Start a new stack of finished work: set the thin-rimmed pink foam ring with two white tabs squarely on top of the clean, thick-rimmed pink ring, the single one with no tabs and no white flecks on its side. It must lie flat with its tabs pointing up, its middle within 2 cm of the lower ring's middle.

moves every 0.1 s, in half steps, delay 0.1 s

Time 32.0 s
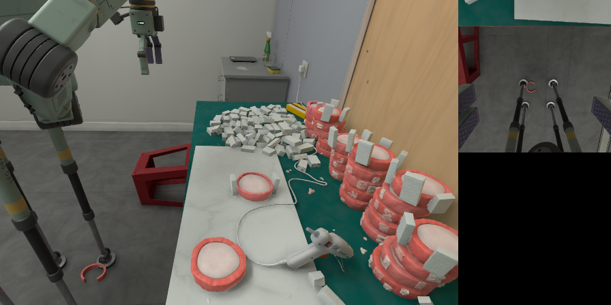C532 R446546432500600500507500400120e422526355

hold
R512506492
R533516481
R556526467
R573534459500498500500
R582540454e510536484
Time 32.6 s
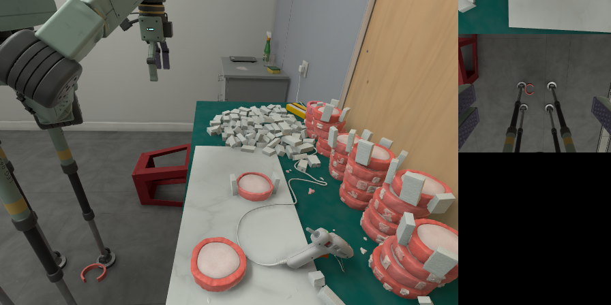C532 R456551426500600500507500400120e425532352

R582540452e491514486
R582540452e492512488
R582542452e506522491
R582546454500498498500e503512495
R582546454e498502498
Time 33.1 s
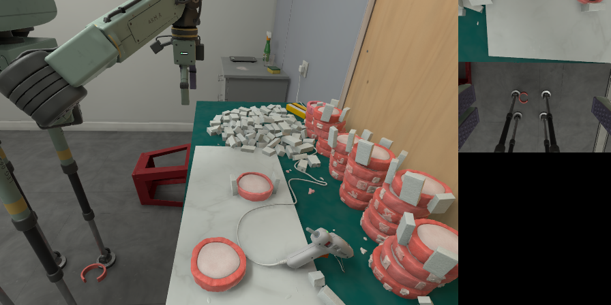C532 R476561415499600500508500400120e425537350

R580546452e508512500
R580548454e520526500
R579550456498498498500e526530504
R577552455e527530506
R577556455e529530508
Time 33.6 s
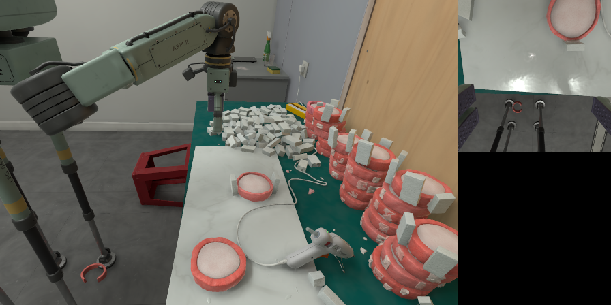C532 R497574403499600500509500400120e429541350

R577558455
R574562461500498498500
R572568460
R563566465
R551560472e517526508
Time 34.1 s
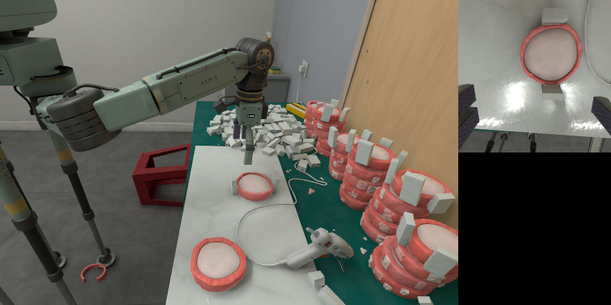C532 R518592391499600501510501400120e439553354

R535548481
R523534489
R512520492
hold
hold
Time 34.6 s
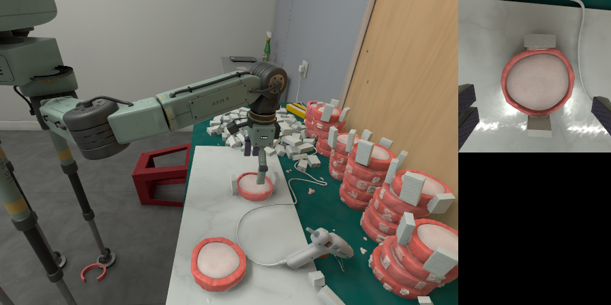C532 R523600388500600500510500400120e441557355

hold
hold
R505520497
R507542495
R505560495
R502562498e494528490
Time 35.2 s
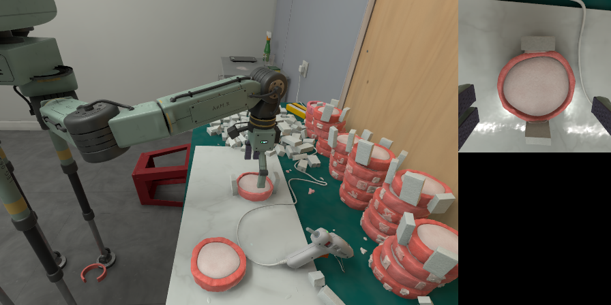C532 R524604388500600500510500400120e441559354

R500548500
R500534500
R500518500
hold
hold
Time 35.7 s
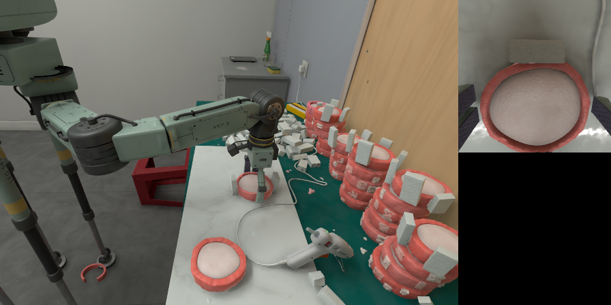C532 R524616387500600500510500400120e441564353

R500500500500500498469
hold
hold
hold
hold
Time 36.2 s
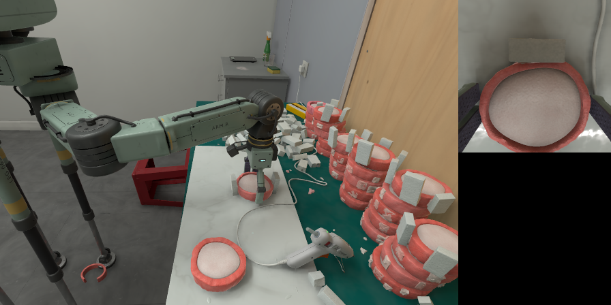C532 R524616387501600500510500400109e441565353

hold
hold
hold
hold
hold
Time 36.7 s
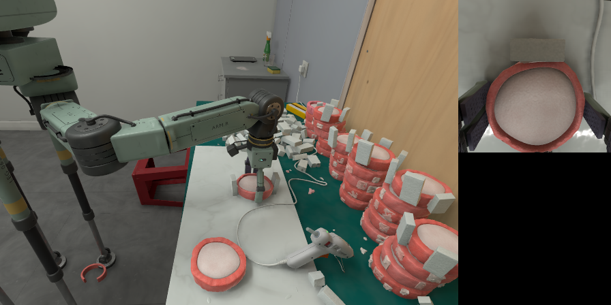C532 R524615387501600500510500400092e441564353

hold
hold
R497480495
R493454484
R484436460
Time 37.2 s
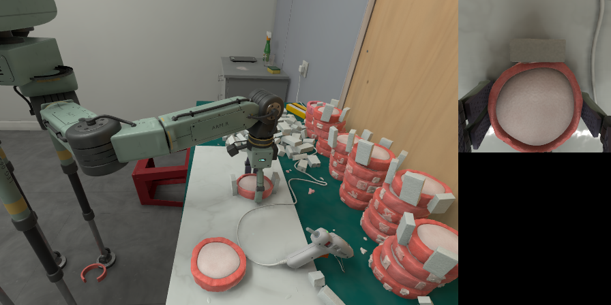C532 R524614387500600500510500400090e441564353

R475434435e468464479
R468446413500500502500e457466472
R465460408
R462474402
R462482402
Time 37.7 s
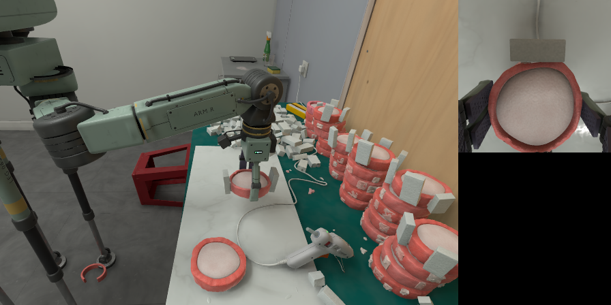C532 R517600369500600500510500401089e432557347

R462490402e453496471
R461496399e455496474
R461504397e456500476
R462512402e462508479
R466516413e467508483
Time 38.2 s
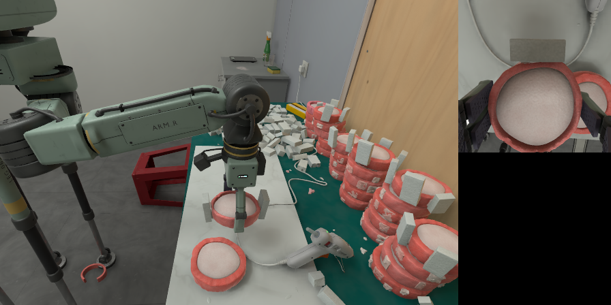C532 R507597343500600500510500401089e419557339

R472518430e476510487
R482520451498500500500e484510490
R488520469e489508494
hold
R498502498
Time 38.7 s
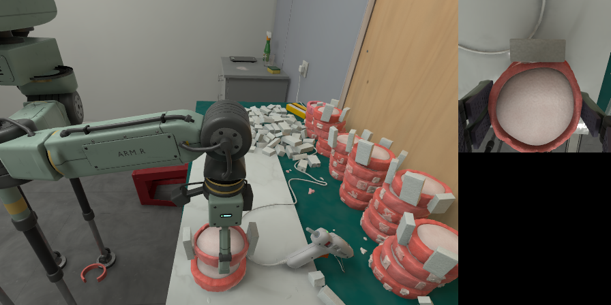C532 R501602326500600500510500401089e413559336

hold
hold
R500510498
R500520498
R500524500
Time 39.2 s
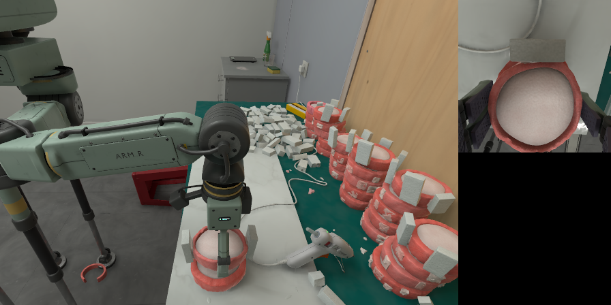C532 R501603326500600500510500401089e413560335

R500520500
R500512500
R500508500500500500531
hold
hold
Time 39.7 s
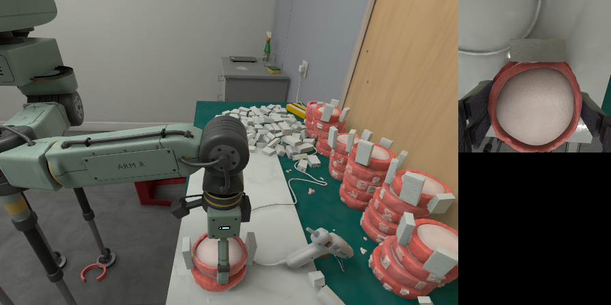C532 R501608326500600500510500401091e412562335

hold
hold
hold
hold
hold
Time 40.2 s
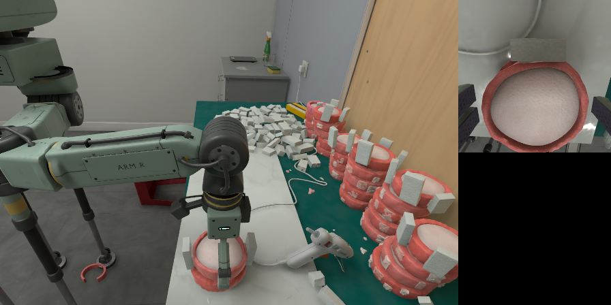C532 R501608326500600500510500401120e412562335

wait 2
R500470500
R500436500
R500408500e511446515
R500398500
R500408500
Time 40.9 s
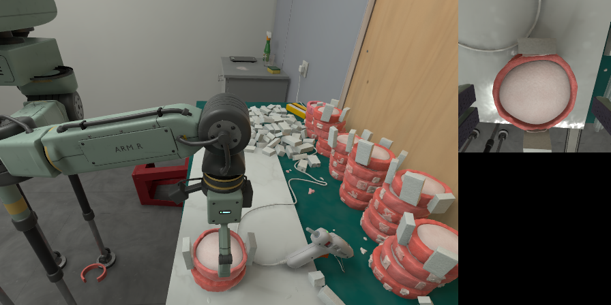C532 R501593326500600500510500401120e414553337

R500428500
R500460498
hold
R502500500
hold
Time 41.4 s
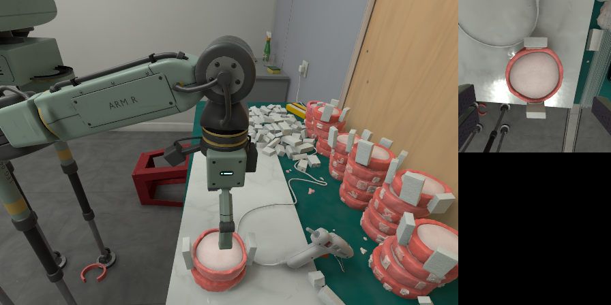C532 R501581326500600500510500401120e417549340

hold
hold
hold
hold
hold
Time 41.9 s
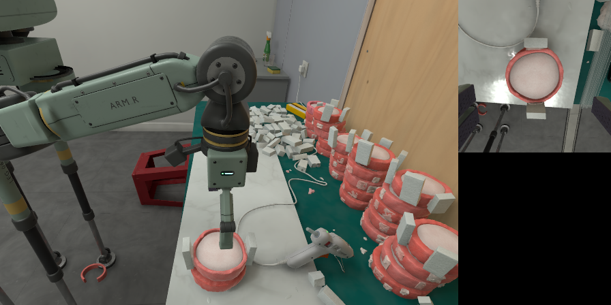C532 R501581326500600500510500401120e417549340

hold
hold
hold
hold
hold
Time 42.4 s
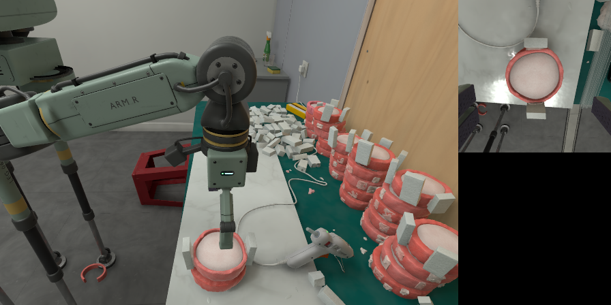C532 R501581326500600500510500401120e417549340

done
